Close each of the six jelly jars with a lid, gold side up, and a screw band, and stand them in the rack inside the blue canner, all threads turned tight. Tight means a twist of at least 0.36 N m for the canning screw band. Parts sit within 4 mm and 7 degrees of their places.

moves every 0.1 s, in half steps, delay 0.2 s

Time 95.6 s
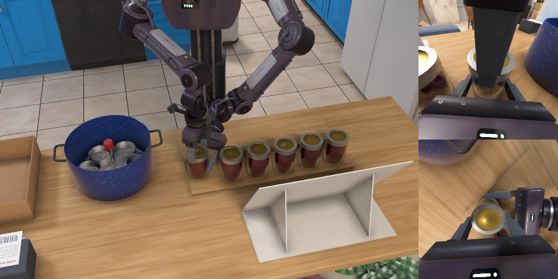C541 R483755524500600500545500589073e439663579 L482769523462544419409500542071e564681578

hold
R495498504500502500490 L500498503500498500519
hold
hold
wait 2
L497498502
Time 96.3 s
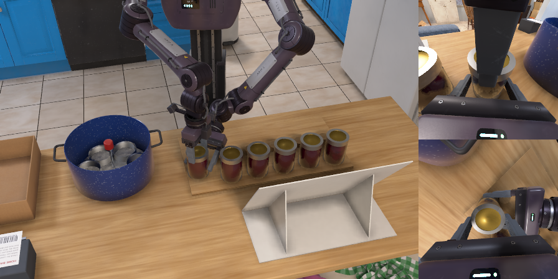C541 R483755524500600500546500589073e439663579 L483769523462545419410500543083e564680578

R497496505 L498498504
R497484505500496500500 L503494510500496500500
R495466504500492500500e500472497 L510488523499492498500e515510509
R495438504499486498500e496446498 L519476544e535514515
R495410504497480500500e494428499 L528470557500494500490e549512523
R492386506498472501500e495412507 L538472549504484499500e548514526
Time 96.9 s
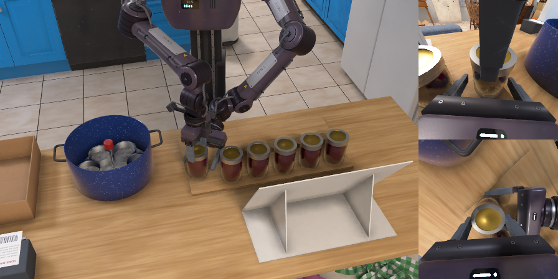C541 R483754524500600500544500590073e438660579 L483768524464545418409500540090e566681579

R481378508500468500500e491404515 L548478531509472498500e542520528
R453390512500466500500e468412518 L551488510510462500500
R427408517500466500500e441428522 L550494496509454498500
R399438524500468500500e419448523 L549496492505452496500
R381464527500470500500e407466528 L546496494502454499500
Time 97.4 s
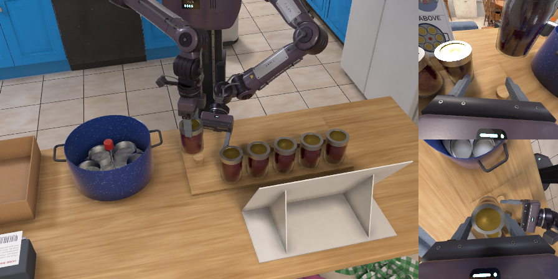C541 R478725525500600500518500598073e431636581 L495762535482550415402499520080e577685585

R374484531500472500500e405480532 L539496497499464498500
R378494533500474500500e412486537 L528494500496474498500
R390498531500478500500e425492537 L518496501497484500500
R404498527501482502500e439496533 L510498500497492500500
R432502521501486502500e461502521
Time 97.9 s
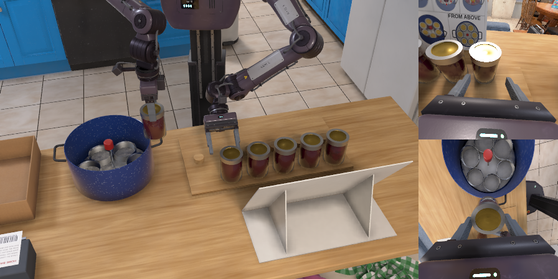C541 R447716532500600499490501600073e404626591 L506761533514551415401500484080e574689585

R457506514500492500500e475512510 L502498503500500500500
R479508506500496500500 L502498503
R495506504
hold
hold
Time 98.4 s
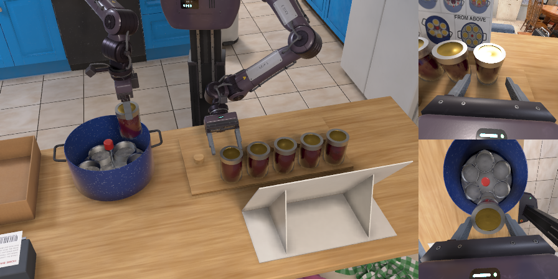C541 R430718536500600500479500598073e392627597 L508761532517551416402500480080e573689585

hold
hold
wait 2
R504496502 L502500503
R506496501
R506494501
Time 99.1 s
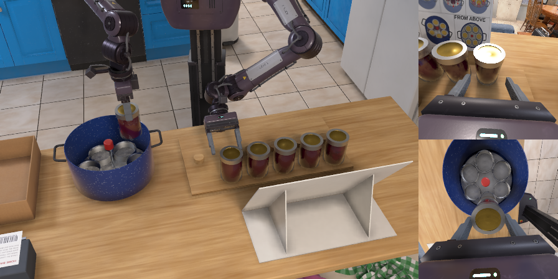C541 R430719536500600500479500598073e392627597 L508761532517551416402500480080e573689585

L502498503
hold
R501496504
R501500504
R502510503 L502500499
R502526503 L504506492497500500500
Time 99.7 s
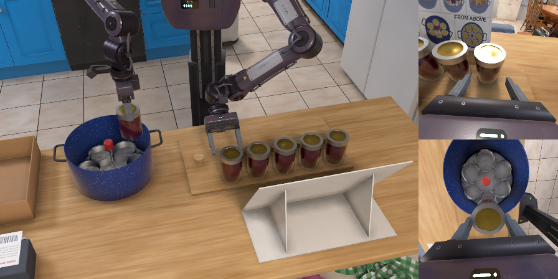C541 R431719535500600500479500598073e393627596 L508761532517551416402500480080e573689585

R505552503 L508512484
R505576503 L509516475496498501500
R504590505 L511520469494498499500
R502590503e507562477 L508520465494500499500
R501578504 L508518471494502499500
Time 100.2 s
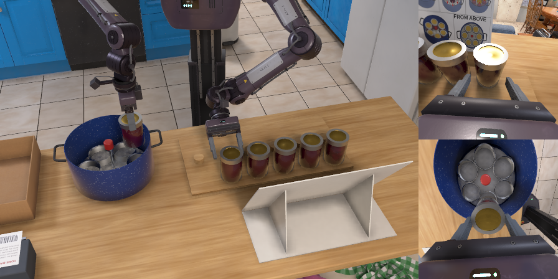C541 R432731536500600500479500598073e393634594 L509764528518549415402500480080e573690586

R501562504 L507512477
R501546504 L506506485497500500500
R502534503 L504504492
R502520503 L500504497
R500508503 L502502499
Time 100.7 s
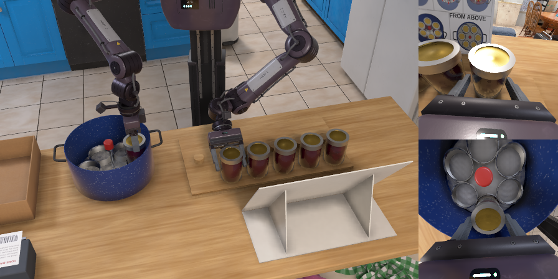C541 R432752536500600500479500598073e394646590 L511768520518545413402500480080e571693587

R500500503
L501496502497500500500
R501500504500500500510 L501498502497500500475
R500500503500500500505 L500498503500500500500
hold
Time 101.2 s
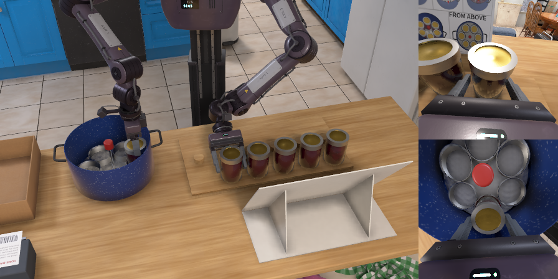C541 R432756536500600500479500598073e394648589 L511769519518545413402500480080e570694587

hold
hold
L501498502
R502498503
hold
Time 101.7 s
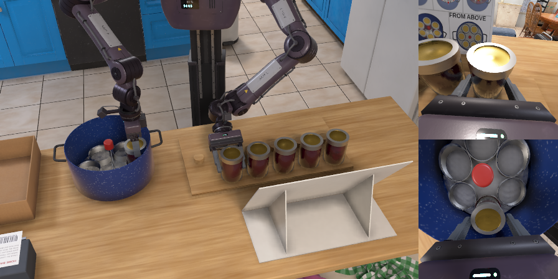C541 R432756536500600500479500598078e394648589 L511769519518545412402500480071e570694587

hold
R500486503 L490494503
R500470503 L474492505500504500500
R501446502 L452490507503516500500
R501424502500498500500 L439488510506528501500
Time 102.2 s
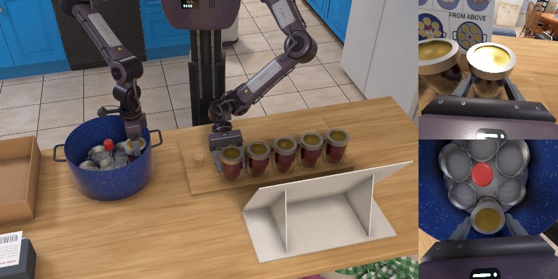C541 R432755536500600500479500598078e394648589 L511769519518545412402500480071e570694587

R505408503500488500500e506448508 L437490511506540501500
R514404502500472500512 L442494513503546500500
R533422497500440500500 L443496512498548501500
R548446493500410500500 L442498510495546504500
R554470491501394502500 L451500508494536502500
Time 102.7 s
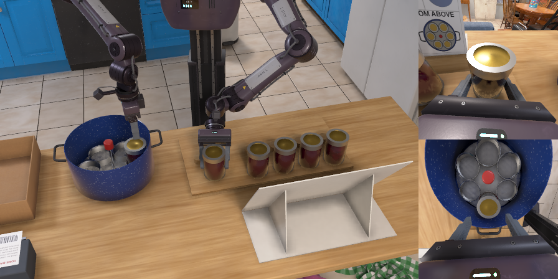C541 R433735535500600500469500595078e393636592 L495768521493549413400501508071e571692586

R555486489500390500500 L462502507494524502500
R555496489500386500500 L477500506496514501500
R554498491500386500500e558494480 L489498506496508501500
R557498491499386498500e551506480 L495498507498504501500
R557500491499386498500e552506482
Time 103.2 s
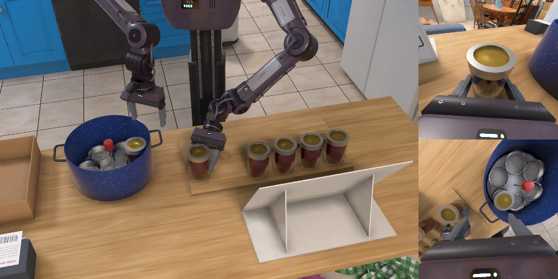C541 R447727532500600501404500527090e406628589 L483769522467545417407500537071e570690584

R557500491499386498500e555506482
R557500491500386500500e560502486
R554502491500386500500e558508487
R555502489499386498500e557514488
R555506489499388498500e558516490
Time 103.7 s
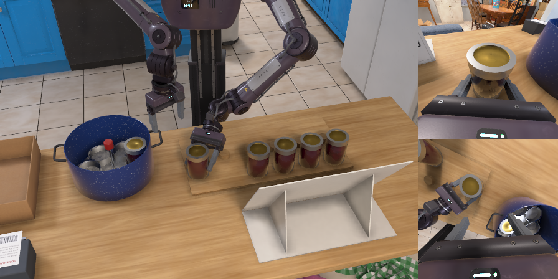C541 R463727529500600501431500428090e420628585 L483769523466545417408500538071e569690584

R552508492500388500500e559520491
R548510493500398500500e552524492
R543510494499412498500e549520494
R530508496499432498500e542512498
R520506499500454500500
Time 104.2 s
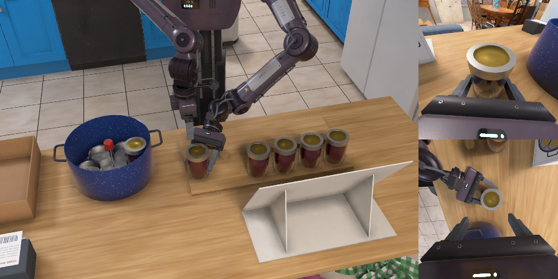C541 R478729525500600501528501404090e434632583 L483769523465545417408500539071e569690584

R510502500500474500500
R504500502499488498500
hold
hold
R497498502500500500500
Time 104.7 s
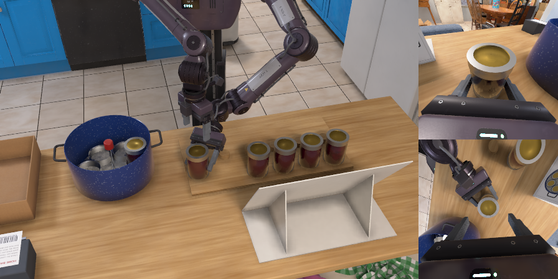C541 R483731524500600500563500423090e441632583 L483769523465545417408500539071e569690584

hold
hold
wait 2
R498500504
R497500505
hold
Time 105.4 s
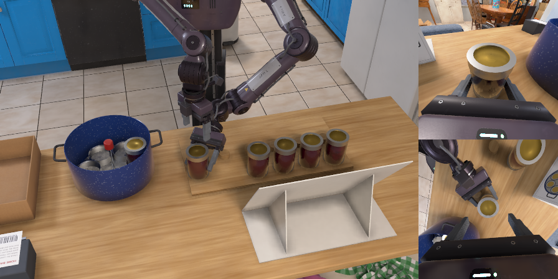C541 R483731524500600500564500423090e441632583 L483769523465545417408500539071e569690584

hold
hold
R497510502
R497524502
R498548504
R497566505
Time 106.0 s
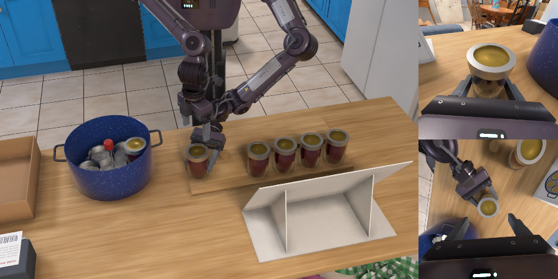C541 R483732524500600500564500423090e440633583 L483769523465545417408500539071e569690584

R497576505
R498572504
R500554503
R500532503498500501478
R497514502
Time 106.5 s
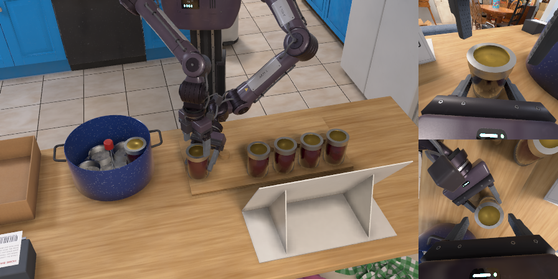C541 R483750524500600501564500423090e442644580 L483769523465545417408500538071e569690584

hold
hold
hold
hold
R498496504500502500494
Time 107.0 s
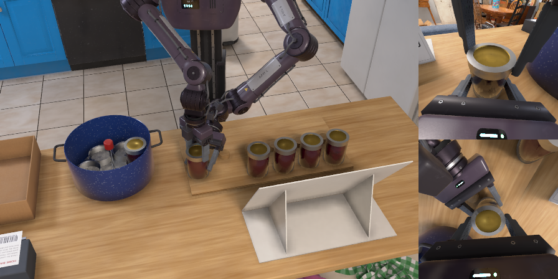C541 R483754524499600500564500423074e443647580 L483769523465545417408500539071e569690584

R498498504500510500500e498516497
R498498504500522500500e493524495
R497498505500540500500
R497498505500560500500
R498498504499582498500
R498498504499598498500
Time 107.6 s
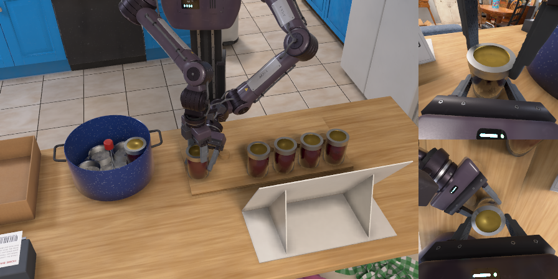C541 R483754524499600500544500410073e442650579 L483769523465545417408500539071e569690584

R498498504500604500500
R497498505500606500500
R497498505500606500500
R497498505500606500500
R498498504500606500500
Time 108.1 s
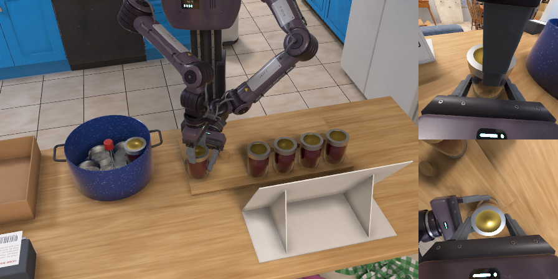C541 R483755524500600500454500411073e440657579 L483769523465544417408500539071e569690584

R498496504500606500500
R497496505500608500500e504514502
R497496505500608500500e506502501
R497496505500606500500e510498497
R498496507500606500500
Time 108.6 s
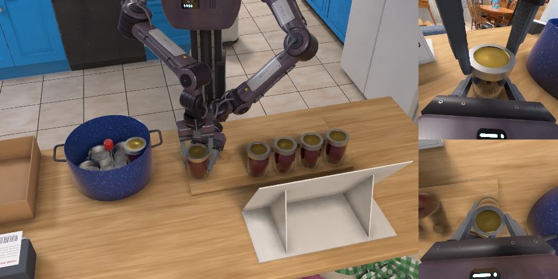C541 R483755524500600500400500493073e438662579 L483769523465545417408500539071e569690584

R497496505501606502500e514504502
R497498505501606502500e518496501
R498496504501606502500e517496502 L500498500
R498496507501606502500
R498496507501606502500e512508503
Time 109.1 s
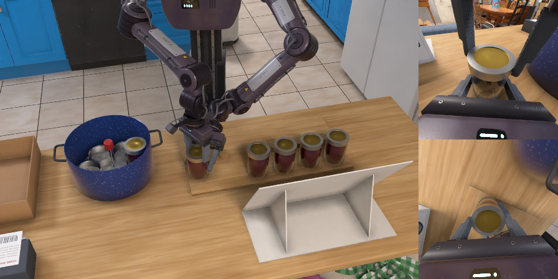C541 R483755524500600500441500581073e438662579 L483769523465545418408500539071e569690584

R497496505500602500500e510498500
R497496505500590500500
R497498505500576500500e508502501
R498500504500556500500
R498500504500534500500
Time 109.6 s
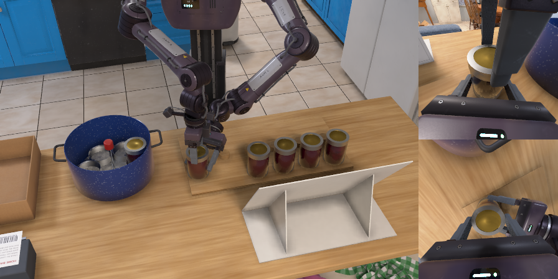C541 R483755524500600500525500597074e438662579 L483769523463545418409500541071e570689584

R501500504500518500500
hold
hold
R498500504500504497490 L498500501500496500519
hold
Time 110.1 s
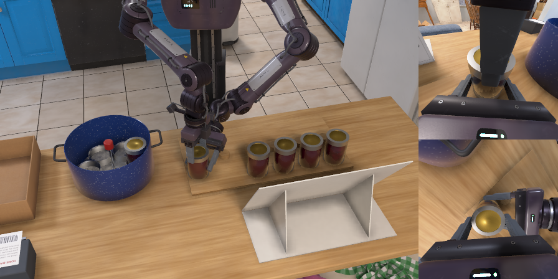C541 R483755524499600500545500589073e439662579 L483769523464545418409500540071e570689584

hold
hold
hold
hold
R498498504500498500500 L501498504
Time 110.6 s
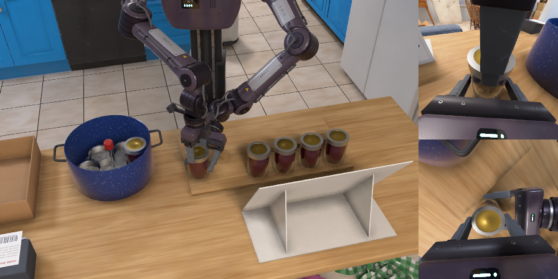C541 R483755524500600500546500589072e438663579 L483769523464545418408500540085e570689584

R498490504500490500500e507490502 L504494512
R497476505502480499500e503478500 L507488522
R497452505500462500500 L515476542
R495430504498444501500 L525468557500498500490e538496516
R495404504500422500500 L538470554502492499500e542500521
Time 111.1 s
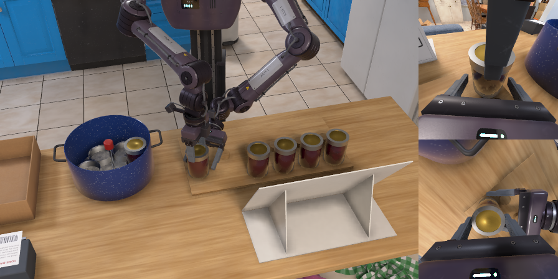C541 R483752524500600501536499593072e438660579 L484768526465545418408500539090e571689584

R490390503500404500500e496416508 L553478545504486499500
R476392499499394498500e492414512 L574486523507474499500
R458402495499392498500e484422515 L593496508510462497500
R433418492500390500500e469432519 L605498504509456498500
R407438489500390500500e458444521 L608496504506456498500
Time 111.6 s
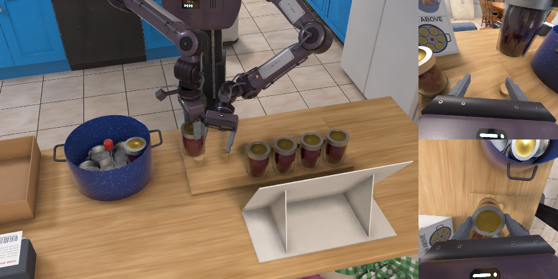C541 R480730524500600500463500593072e434641580 L497762536475548416404499528080e582687589

R388464487500398500500e451456521 L596496505500458497500
R375482487499408498500e445474518 L581496505498464497500
R371494485500414500500e442502510 L559496504499474498500
R372498484498420501500e447512507 L541496503497482500500
R388498487498430501500e461510505 L524496504497488500500
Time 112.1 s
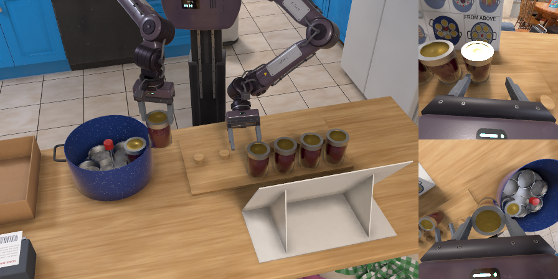C541 R451716520500600500401500513072e420626586 L526761537511552415401500487080e588685593

R407496489500440500500e472512504 L511498504
R434500494500456500500e486516498 L504498505499498498500
R458506498500470500500
R480508501500484500500
R494506502
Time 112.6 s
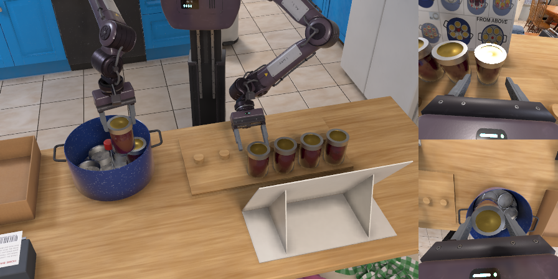C541 R426717516500600500409500459072e408628588 L530761537517551416402500480080e588684592

hold
hold
hold
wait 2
R501496504 L499498506
R502496506
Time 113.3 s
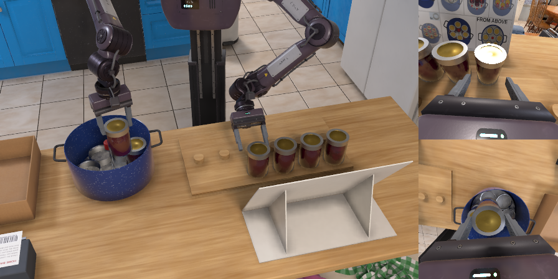C541 R424719515500600500411500455072e407629588 L530761537517551416402500480080e587684592

hold
L499498506
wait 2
R500508503 L500500500
R500524503e503528488 L502504496498500501500
R501548504e498546484 L503510488497500500500
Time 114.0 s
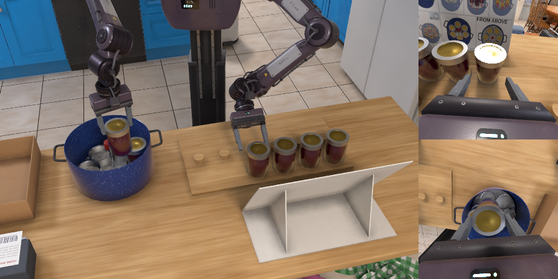C541 R424719515500600500411500455072e407629588 L530761537517551416402500480080e587684591

R498570504e499556483 L504516479494500499500
R498588504e505564481 L505520471494500499500
R500594503e506572482 L507520467494500499500
R501582504 L508516471494500499500
R499566506 L505512478
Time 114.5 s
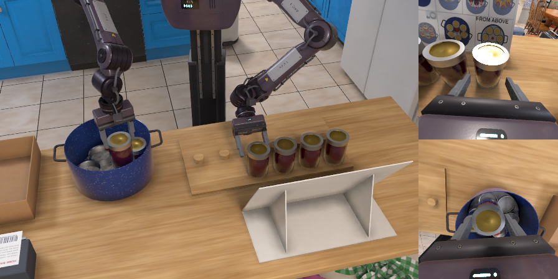C541 R424732515500600500411500455072e406641585 L531764532518548414402500480080e587687593

R501548504 L505508483497500500500
R502536506e514540492 L504506492497500500500
R501522504 L501502494
R498514504500500500510 L500500497499500498475
R500504503500498500506
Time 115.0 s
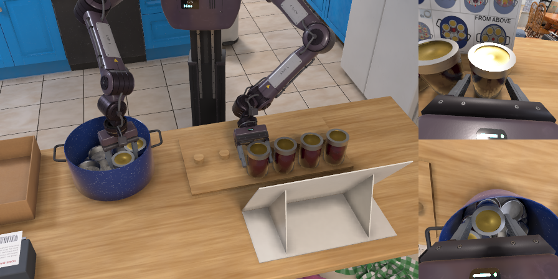C541 R424754515500600500411500455072e407654583 L533769524518545413402500480080e586690594

hold
R499500506500500500500
hold
hold
L497498502
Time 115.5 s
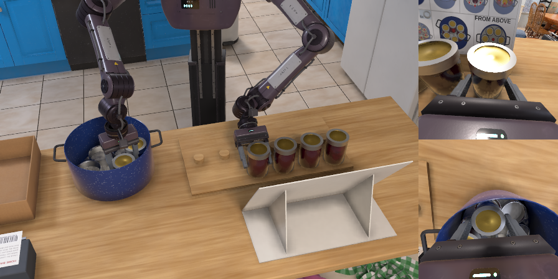C541 R424756515500600500411500454078e407655583 L533769524518544412402500480072e586690594

R501488504 L488496502
R501472504 L474492503500502500500
R498446504 L451490503501508502500
R498424504 L429488500504518502500
R505408506500494500500 L406490500506530501500
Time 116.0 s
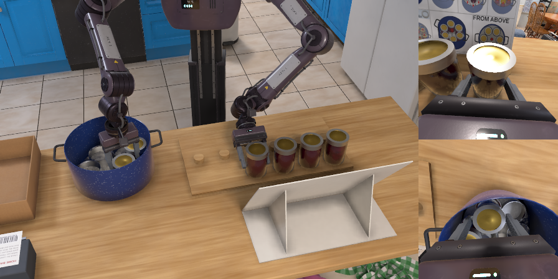C541 R425754515500600500411500454078e407654583 L532769524518545412402500480071e584691593

R515404509500486500512 L393492503504540499500
R539418510500468500500 L387494505501544502500
R562442514500446500500 L387494503500544503500
R588470517501424502500 L400496500497540502500
R605490519501410502500 L414496501494534502500
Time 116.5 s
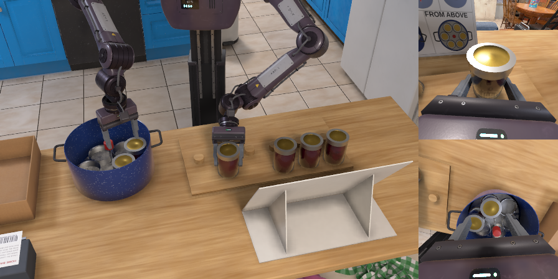C541 R428731516500600499418500443078e405641585 L505768523492549413400500510071e580692591

R613498520500404500500 L436500502494526502500
R614500522500402500500 L457500504494516502500
R611502522500404500500 L477500503496508501500
R609506521500406500500 L487498503
R593510518500418500500 L496498501498502501500
